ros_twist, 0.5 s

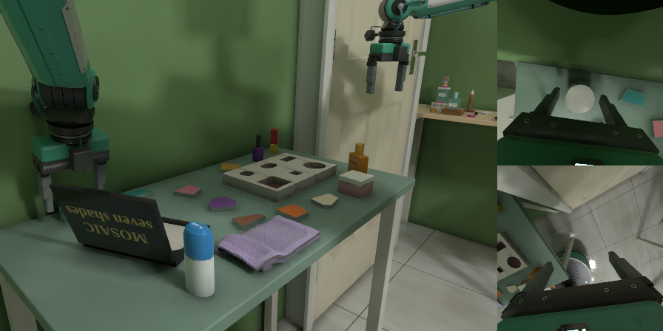R 581 -251 196, 0 0 -100, 0 -100 0, 110. L 571 576 42, 23 6 -97, 26 -97 1, 78. Camera -116 626 304, 81 -50 -31, -52 -85 1

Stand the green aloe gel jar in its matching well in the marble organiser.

right_twist: {linear: {x: 0.000, y: 0.000, z: 0.000}, angular: {x: 0.00, y: 0.00, z: 0.00}}
right_gripper: {position: 0.110}
left_twist: {linear: {x: -0.001, y: -0.001, z: 0.001}, angular: {x: 0.01, y: -0.01, z: 0.00}}
left_gripper: {position: 0.053}
